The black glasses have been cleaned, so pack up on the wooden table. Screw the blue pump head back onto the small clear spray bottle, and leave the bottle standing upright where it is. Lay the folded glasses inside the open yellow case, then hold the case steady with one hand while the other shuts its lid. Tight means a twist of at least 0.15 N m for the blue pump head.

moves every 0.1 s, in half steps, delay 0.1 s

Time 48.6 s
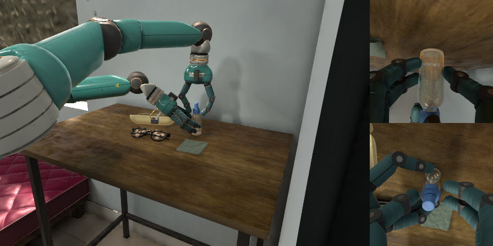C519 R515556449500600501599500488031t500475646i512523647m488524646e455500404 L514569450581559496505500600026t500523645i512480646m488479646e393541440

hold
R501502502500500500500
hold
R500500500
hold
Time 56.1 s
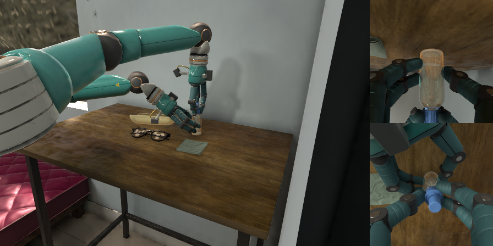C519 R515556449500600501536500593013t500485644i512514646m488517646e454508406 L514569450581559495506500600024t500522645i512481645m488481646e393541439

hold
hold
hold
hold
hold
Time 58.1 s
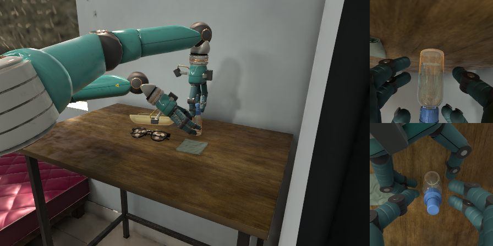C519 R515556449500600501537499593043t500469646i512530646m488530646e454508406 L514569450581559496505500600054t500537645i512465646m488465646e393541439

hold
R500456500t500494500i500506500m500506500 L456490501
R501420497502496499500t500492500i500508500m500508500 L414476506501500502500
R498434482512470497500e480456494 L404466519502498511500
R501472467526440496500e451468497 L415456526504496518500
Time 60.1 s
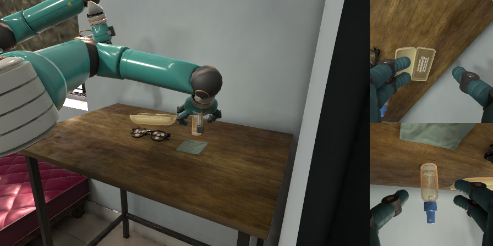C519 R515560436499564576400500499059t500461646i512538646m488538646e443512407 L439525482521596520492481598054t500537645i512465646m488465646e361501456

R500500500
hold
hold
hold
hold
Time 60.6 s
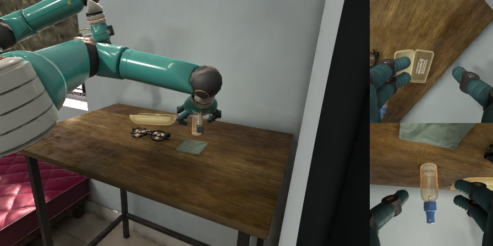C519 R515560436499564576400500499059t500461646i512538646m488538646e443512407 L439525482520596520492481598054t500537645i512465646m488465646e361501456

hold
hold
R504512518t500503500i500498500m500498500
R507524538t500505500i500495500m500495500
R505524539t500505500
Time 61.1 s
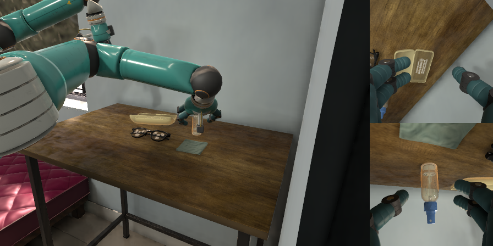C519 R516562438499564576400500499058t500462646i512537646m488537646e443513407 L439525482521596520492481598054t500537645i512465646m488465646e361501456

R503516531t500505500i500495500m500495500
R501512528t500504499
R500510526t500513497i500491498m500491498
R498506515t500504500i500497500m500497500
Rt500498501i500500501m500500501
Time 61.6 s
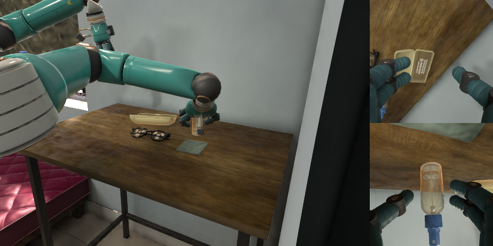C519 R516566446499565576400500499039t500473644i512529646m488529646e443515407 L440525482521596520492481598054t500537645i512465646m488465646e361501456

R500500500i500503501m500503501
hold
hold
Rt500504500i500496500m500496500
Rt500505500i500495500m500495500
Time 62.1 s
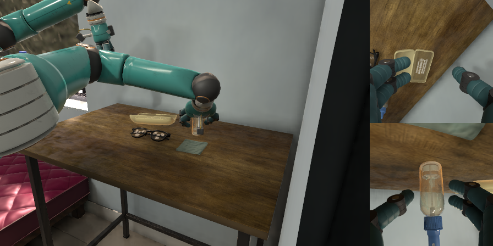C519 R516566447499564576400500499045t500468646i512531647m488531647e443515407 L439525482521596520492481598054t500537645i512465646m488465646e361501456

Rt500505500i500495500m500495500
Rt500505500i500495500m500495500
Rt500505500i500495500m500495500
Rt500505500i500495500m500495500
Rt500505500i500495500m500495500
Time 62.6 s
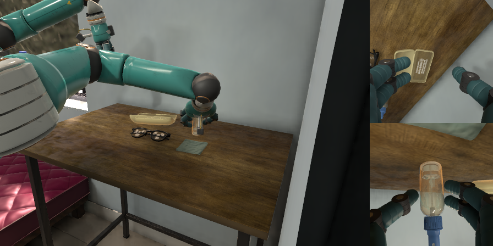C519 R516566447499564576400500499030t500476646i512523647m488524647e443515407 L439525482521596520492481598054t500537645i512465646m488465646e361501456

Rt500501500i500495500m500499500
Ri500495500m500500499
Rt500502499i500499500m500498499
Rt500507498i500498499m500495499
Rt500510497i500496498m500493498
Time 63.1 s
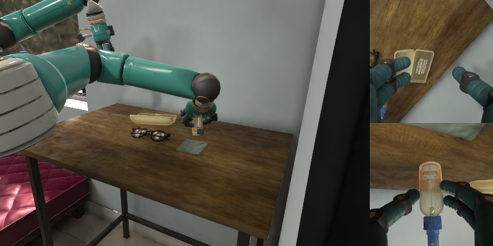C519 R516566447499564576400500499027t500477646i512520647m488523647e443515407 L439525482521596520492481598054t500537645i512465646m488465646e361501456

Rt500511497i500494498m500492498
Rm500491498
hold
Ri500494498
hold
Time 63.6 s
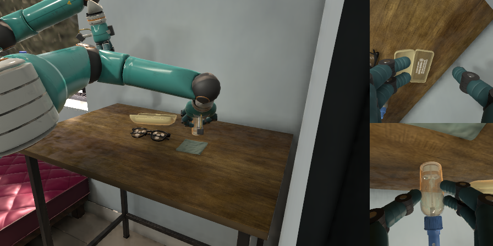C519 R516566447499564576400500499025t500478646i512519646m488523647e443515407 L439525482521596520492481598054t500537645i512465646m488465646e361501456

hold
R500476500
R500456500
R500464500
Rm500490497
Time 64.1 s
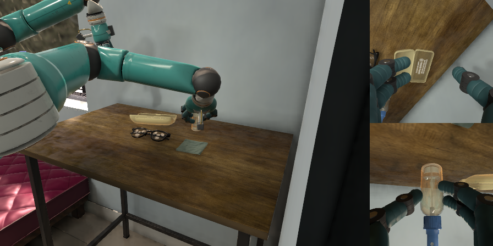C519 R516560447499564577400500499022t500480645i512517645m488522647e442512407 L439525482521596520492481598054t500537645i512465646m488465646e361501456

hold
hold
hold
hold
hold
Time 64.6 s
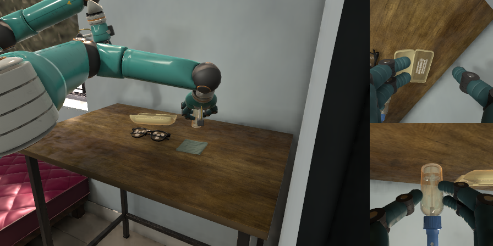C519 R516559447499564576400500499022t500480645i512517645m488522647e442512407 L439525482521596520492481598054t500537645i512465646m488465646e361501456

hold
Rt500509497i500496499m500491498
hold
hold
hold
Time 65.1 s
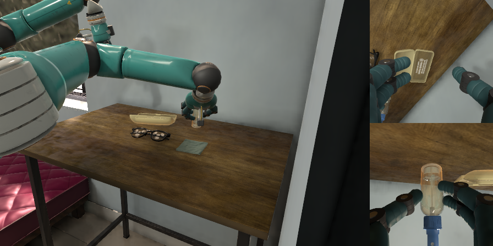C519 R516560447499564576400500499022t500480645i512516646m488522647e442512407 L440525482521596520492481598054t500537645i512465646m488465646e361501456

hold
hold
hold
hold
hold
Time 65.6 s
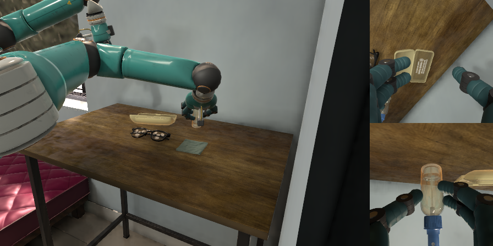C519 R516560447499564576400500499022t500480645i512516646m488523647e442512407 L440525482521596520492481598054t500537645i512465646m488465646e361501456

hold
R500516500
R500532500
R500532500
R502520499
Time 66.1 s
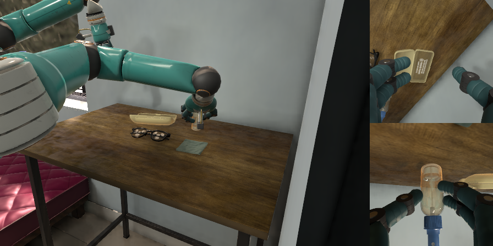C519 R516564447499565576400500499022t500480645i512516646m488523647e443515407 L440525482521596520492481598054t500537645i512465646m488465646e361501456

R500510500
hold
hold
hold
hold
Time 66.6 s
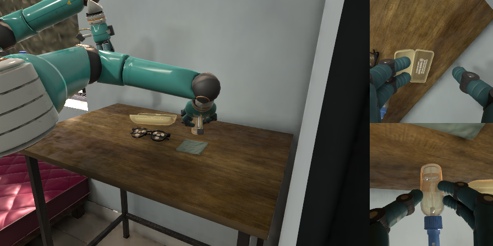C519 R516566447499564576400500499022t500480645i512516646m488523647e443516407 L439525482521596520492481598054t500537645i512465646m488465646e361501456

Rt500506498i500497499m500493498
Rt500502500i500499500m500498500
Rt500499500i500501500m500501500
Rt500498500i500503500m500502500
Rt500496500i500504500m500503500
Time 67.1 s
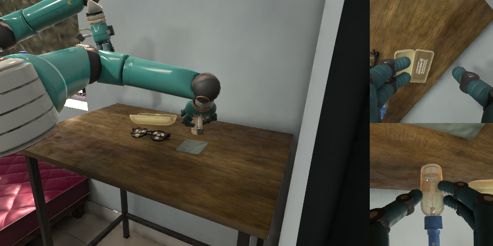C519 R516566447499564576400500499024t500479646i512517646m488524648e443516407 L439525482521596520492481598054t500537645i512465646m488465646e361501456

Rt500495499i500506500m500504499
Rt500491500i500510501m500507499
Ri500509501m500505499
Ri500507501m500503500
Ri500504500
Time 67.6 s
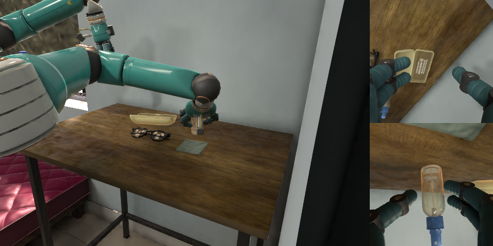C519 R516566447499565576400500499041t500470645i512527646m488530647e443516407 L439525482521596520492481598054t500537645i512465646m488465646e361501456

hold
Rm500499500
hold
hold
hold
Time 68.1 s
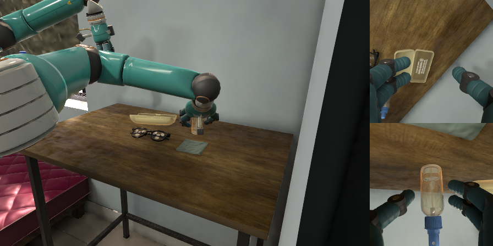C519 R516566447499564576400500499043t500469645i512530646m488530647e443516407 L439525482521596520492481598054t500537645i512465646m488465646e361501456

hold
hold
hold
hold
hold
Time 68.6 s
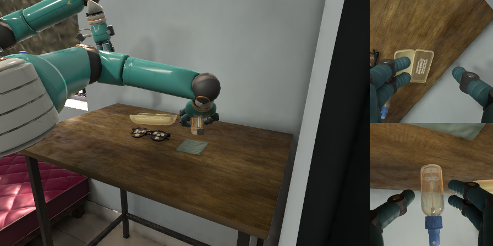C519 R516566447499564576400500499043t500469645i512530646m488530647e443516407 L439525482521596520492481598054t500537645i512465646m488465646e361501456

R500500504
R499500510
R498500513
R498500513
hold
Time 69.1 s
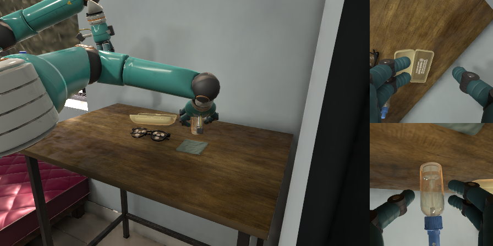C519 R516566449499565576400500499043t500469645i512530646m488530647e442516407 L439525482521596520492481598054t500537645i512465646m488465646e361501456

hold
hold
hold
Rt500505500i500495500m500494500
hold
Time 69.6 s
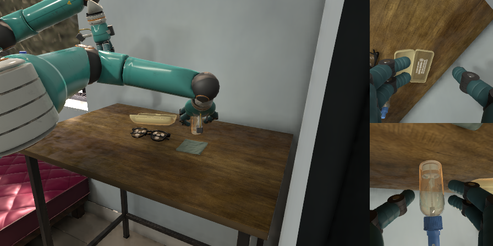C519 R516566449499564576400500499042t500470645i512529646m488529647e442516407 L439525482521596520492481598054t500537645i512465646m488465646e361501456

Rt500505500
Rt500505500i500496500m500494500
Rt500505500i500496500m500494500
Rt500505500i500496500m500494500
Rt500499500i500496500m500499499
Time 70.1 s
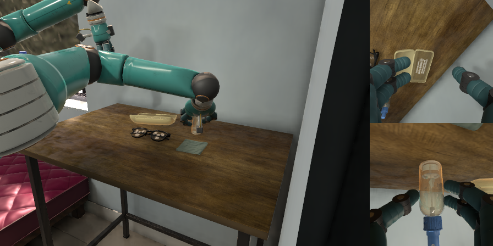C519 R516566449499564576400500499029t500476646i512523646m488522647e442516407 L439525482521596520492481598054t500537645i512465646m488465646e361501456

Rt500499500i500496500
Ri500495500m500500499
Rt500505499i500500499m500496500
Rt500509498i500498499m500493499
Rt500512496i500496498m500491498
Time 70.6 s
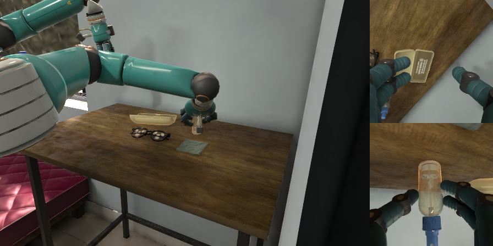C519 R516566449499564576400500499028t500476646i512520646m488522647e442516407 L439525482521596520492481598054t500537645i512465646m488465646e361501456

Rt500510497
Ri500494498
Rm500491497
hold
hold
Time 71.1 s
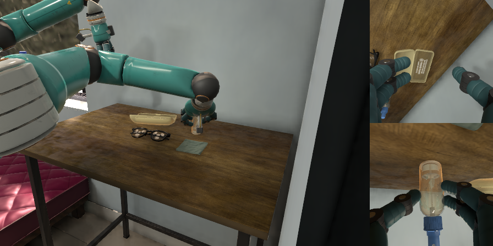C519 R516566449499564576400500499026t500478645i512520646m488522647e442516407 L439525482521596520492481598054t500537645i512465646m488465646e361501456

hold
R500476500
R500456500
R500464500
hold
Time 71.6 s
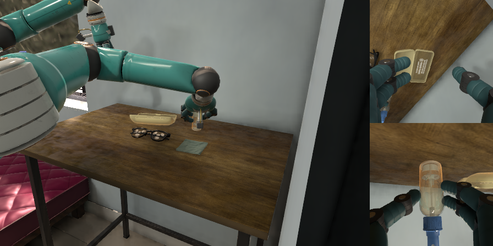C519 R516560449499564577400500499026t500478645i512520646m488521647e442513407 L439525482521596520492481598054t500537645i512465646m488465646e361501456

hold
hold
hold
hold
hold
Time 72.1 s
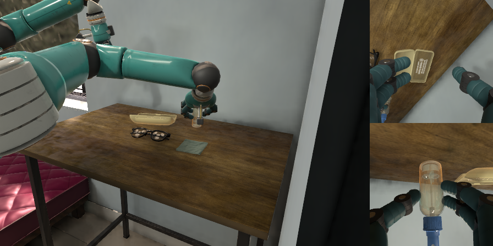C519 R516559449499564576400500499026t500478645i512520646m488521647e442513407 L439525482521596520492481598054t500537645i512465646m488465646e361501456

hold
hold
hold
hold
hold
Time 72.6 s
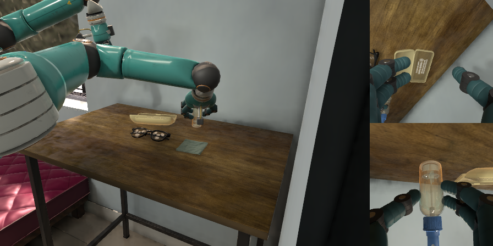C519 R516560449499564576400500499026t500478645i512520646m488521647e442513407 L440525482521596520492481598054t500537645i512465646m488465646e361501456

R534490493489526505500e503480498
R570482487480552510500
R585482485480564510500
R585494485481568507500
R585496485484570505500
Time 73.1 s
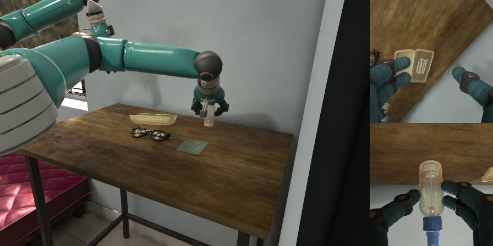C519 R531557446521574564407496536026t500478645i512520646m488521647e444509407 L440525482521596520492481598054t500537645i512465646m488465646e361501456

R587498484488572503500
R588500486492572498500
R590502486496572493500
R589502485499572491500
R588502486502572487500
